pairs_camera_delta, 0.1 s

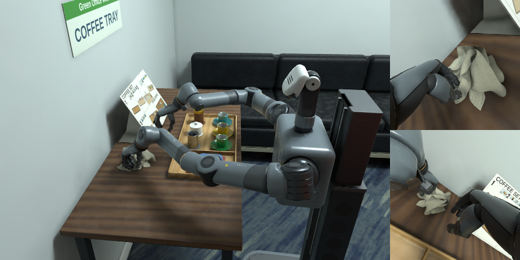R -146 -5 1510, -7 89 46, -99 -12 7, 28, tips 17 24 123, 26 69 125, 6 69 124, -15 69 121. L -279 161 1466, 3 86 50, 92 17 -36, 10, tips 17 -33 124, 25 -61 124, 6 -57 125, -13 -57 121. Base. Camera 868, -2 -87 -49

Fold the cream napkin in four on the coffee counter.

R: position x=-1 y=+1 z=+1 rotation rx=+0.0 ry=+0.0 rz=-0.1 grip=+1 thumb thumb_x=+0 thumb_y=-1 thumb_z=+1 index index_x=+0 index_y=+1 index_z=+0 middle middle_x=+0 middle_y=+0 middle_z=+0 ring ring_x=+0 ring_y=+0 ring_z=+0 | L: position x=-1 y=+5 z=+3 grip=-10 thumb thumb_x=+0 thumb_y=-7 thumb_z=-1 index index_x=+0 index_y=+4 index_z=+0 middle middle_x=+0 middle_y=+5 middle_z=+0 ring ring_x=+1 ring_y=+6 ring_z=+0 | base forward=+0 left=+0 turn_left=+0.0
